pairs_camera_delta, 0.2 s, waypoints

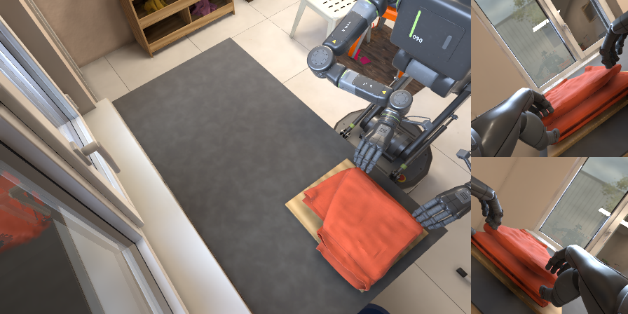R 433 29 1025, -23 85 48, -58 28 -76, 32, tips 15 23 124, 21 71 125, 4 70 125, -13 71 122, -28 73 109. L 551 168 938, -47 60 65, 78 -8 63, 33, tips 15 -23 124, 21 -70 125, 4 -71 125, -13 -71 122, -28 -73 110. Base. Camera 1009, -8 -50 -86

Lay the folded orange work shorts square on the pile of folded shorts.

R: position x=+2 y=-2 z=+0 rotation rx=+0.1 ry=+0.1 rz=+0.0 grip=-1 thumb thumb_x=+0 thumb_y=+0 thumb_z=+0 index index_x=+0 index_y=+0 index_z=+0 middle middle_x=+0 middle_y=+1 middle_z=+0 ring ring_x=+0 ring_y=+1 ring_z=+1 little little_x=+0 little_y=+0 little_z=+0 | L: position x=+1 y=-1 z=+0 rotation rx=+0.2 ry=+0.1 rz=+0.0 grip=+1 thumb thumb_x=+0 thumb_y=+0 thumb_z=+0 index index_x=+0 index_y=+0 index_z=+0 middle middle_x=+0 middle_y=+0 middle_z=+0 ring ring_x=+0 ring_y=+0 ring_z=+0 little little_x=+0 little_y=+0 little_z=+0 | base forward=+0 left=+0 turn_left=+0.0
